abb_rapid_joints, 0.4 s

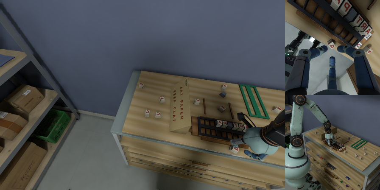R joints 24 -1 138 8 27 54, 294 -136 949, 14 -6 -99, 9 -99 7, 31, tips 0 -24 147, 20 12 146, -21 11 146. Torso joints 248. Base. Camera 48 225 1489, 61 12 -78, 20 -98 0
MoveAbsJ [23.9,-1.1,137.6,8.1,26.8,54.2], vmax, fine, tool0;
g_MoveTo 31.0;
Set_thumb [0.0,-23.8,146.6];
Set_index [20.1,11.7,146.4];
Set_middle [-20.5,11.4,146.5];
Set_torso [247.9];
Set_base [0.0,0.0,0.0];

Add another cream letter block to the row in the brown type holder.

MoveAbsJ [23.8,-0.1,138.0,8.6,24.7,52.9], vmax, fine, tool0;
g_MoveTo 30.6;
Set_thumb [0.0,-23.4,146.6];
Set_index [20.1,11.5,146.3];
Set_middle [-20.5,11.9,146.5];
